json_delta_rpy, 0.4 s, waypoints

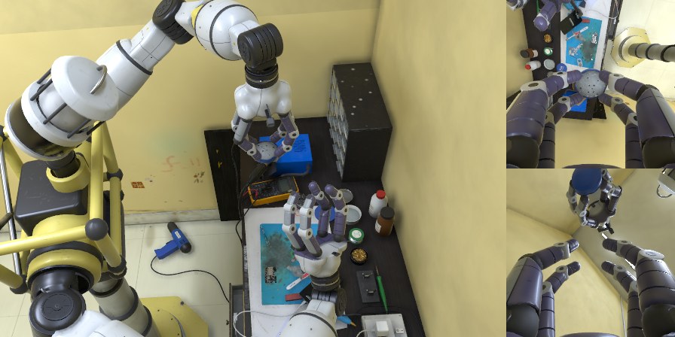R 706 -179 478, -2 52 85, -83 -48 27, 51, tips 29 -38 235, 29 38 235, -29 38 235, -29 -38 234. L 618 3 521, 0 -2 -100, -100 6 0, 35, tips 30 29 233, 29 -32 234, -29 -31 233, -29 33 234. Camera 437 -926 1488, 10 66 -75, 98 -21 -6

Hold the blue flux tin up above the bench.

{"right": {"position": {"x": -118.6, "y": 40.9, "z": 2.3}, "rotation": {"roll": 25.9, "pitch": 0.8, "yaw": -0.5}, "grip": 0.26, "thumb": {"thumb_x": 0.0, "thumb_y": -0.9, "thumb_z": -0.2}, "index": {"index_x": 0.0, "index_y": 0.2, "index_z": 0.1}, "middle": {"middle_x": 0.0, "middle_y": 0.2, "middle_z": 0.1}, "ring": {"ring_x": 0.0, "ring_y": -0.2, "ring_z": 0.1}}, "left": {"position": {"x": -28.0, "y": -57.6, "z": 38.2}, "rotation": {"roll": 0.0, "pitch": -0.3, "yaw": -1.7}, "grip": 0.10, "thumb": {"thumb_x": -0.3, "thumb_y": -5.5, "thumb_z": -1.7}, "index": {"index_x": 0.0, "index_y": 13.0, "index_z": -4.1}, "middle": {"middle_x": 0.0, "middle_y": 10.5, "middle_z": -3.6}, "ring": {"ring_x": 0.0, "ring_y": -14.8, "ring_z": -4.9}}}
